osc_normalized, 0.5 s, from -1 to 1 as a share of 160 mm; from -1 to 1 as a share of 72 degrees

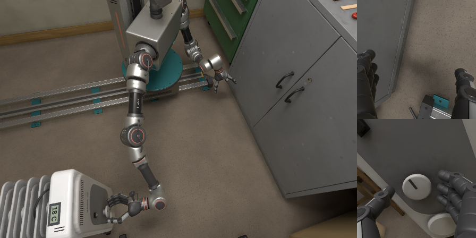R 203 -934 301, -85 -53 1, -46 74 -50, 71, tips 0 -46 145, 23 43 147, 0 43 147, -23 43 147. L 535 72 194, 51 -1 -86, -64 -68 -37, 126, tips 0 76 145, 23 -74 147, 0 -74 147, -23 -74 147. Base. Camera 460 -867 1341, -11 44 -89, 93 35 6

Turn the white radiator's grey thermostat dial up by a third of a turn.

[-0.028, -0.012, -0.005, 0.000, 0.000, 0.000, 0.14, 0.000, 0.079, 0.000, 0.000, -0.061, 0.000, 0.000, -0.061, 0.000, 0.000, -0.061, 0.000, 0.000, 0.000, 0.000, 0.000, 0.000, 0.000, -1.00, 0.000, 0.000, 0.000, 0.000, 0.000, 0.000, 0.000, 0.000, 0.000, 0.000, 0.000, 0.000, 0.000, 0.000, 0.000]
